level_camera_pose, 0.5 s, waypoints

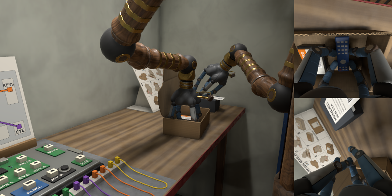R 300 261 1348, -48 76 44, -36 29 -89, 0, tips 0 26 162, 32 5 189, -1 35 190, -32 4 190. L 175 379 1099, 0 100 0, 36 0 -93, 49, tips 0 37 175, 33 -6 173, 5 -32 173, -33 6 174. Base. Camera 401, 0 22 98, 100 -1 0
R575565587452576544464529411000t500500500i500500500m500500500r500500500 L544595525500600500536500407049t500500500i500500500m500500500r500500500 B500500500

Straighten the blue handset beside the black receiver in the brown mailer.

Rt500501499i501500501m500498499 L545589524500600500536500407075t500510504i514506506m495485506r486493505
